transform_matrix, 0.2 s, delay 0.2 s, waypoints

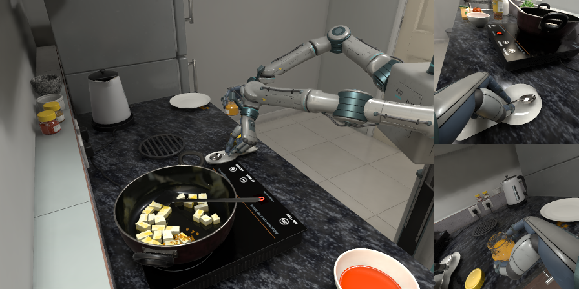R 648 -294 87, 28 82 -49, 95 -31 2, 47, tips 15 15 122, 24 76 123, 6 77 123, -8 29 64, -17 31 56. L 673 -31 29, 64 5 -76, 36 -90 25, 0, tips 16 -40 123, 16 -58 121, 6 -33 70, -7 -29 64, -17 -31 56. Camera 720 883 592, 0 -86 -50, -100 2 -3
right matrix: 0.139 0.950 0.280 0.648 0.475 -0.312 0.823 -0.294 0.869 0.019 -0.495 0.087; gripper: 0.047; thumb: 0.015 0.015 0.122; index: 0.024 0.076 0.123; middle: 0.006 0.077 0.123; ring: -0.008 0.029 0.064; little: -0.017 0.031 0.056
left matrix: 0.673 0.364 0.643 0.673 0.436 -0.898 0.052 -0.031 0.597 0.246 -0.764 0.029; gripper: 0.000; thumb: 0.016 -0.040 0.123; index: 0.016 -0.058 0.121; middle: 0.006 -0.033 0.070; ring: -0.007 -0.029 0.064; little: -0.017 -0.031 0.056

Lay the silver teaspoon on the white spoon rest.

right matrix: 0.139 0.950 0.281 0.647 0.475 -0.312 0.823 -0.294 0.869 0.019 -0.494 0.087; gripper: 0.033; thumb: 0.018 0.049 0.111; index: 0.022 0.057 0.120; middle: 0.005 0.058 0.117; ring: -0.008 0.028 0.063
left matrix: 0.678 0.355 0.644 0.673 0.435 -0.900 0.039 -0.031 0.593 0.254 -0.764 0.029; gripper: 0.004; thumb: 0.016 -0.027 0.122; index: 0.015 -0.069 0.123; middle: 0.006 -0.033 0.076; ring: -0.008 -0.030 0.071; little: -0.016 -0.031 0.057
